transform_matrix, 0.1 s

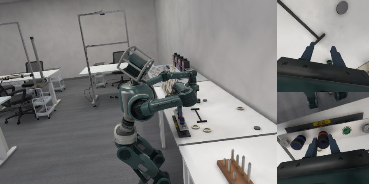R 323 -82 105, 0 0 -100, 4 100 0, 32. L 499 171 111, -1 0 -100, -44 90 1, 49. Base. Camera 13 -1384 747, 2 95 -32, 99 -6 -11
right matrix: -0.999 0.040 -0.002 0.323 0.040 0.999 0.001 -0.082 0.002 0.001 -1.000 0.105; gripper: 0.032
left matrix: -0.896 -0.445 -0.008 0.499 -0.445 0.896 0.002 0.171 0.006 0.006 -1.000 0.111; gripper: 0.049
base: 0.000 0.000 0.000

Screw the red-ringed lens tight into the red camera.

right matrix: -0.872 0.489 -0.001 0.324 0.489 0.872 0.001 -0.083 0.002 0.001 -1.000 0.105; gripper: 0.028
left matrix: -0.896 -0.445 -0.009 0.499 -0.445 0.896 0.003 0.170 0.007 0.006 -1.000 0.111
